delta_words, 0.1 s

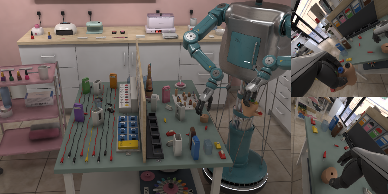R 340 856 1509, 0 100 0, -76 0 -65, 55, tips 15 12 124, 21 82 125, 4 82 125. L 528 719 1356, 0 100 0, 79 0 61, 25, tips 15 -25 124, 21 -64 125, 4 -65 125. Base. Camera 921, 0 45 89, 100 0 0

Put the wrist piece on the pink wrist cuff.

R down 3 away 1 open 1t500500500i500500500m500500500 L up 1 close 15t502480494i499513495m501508497
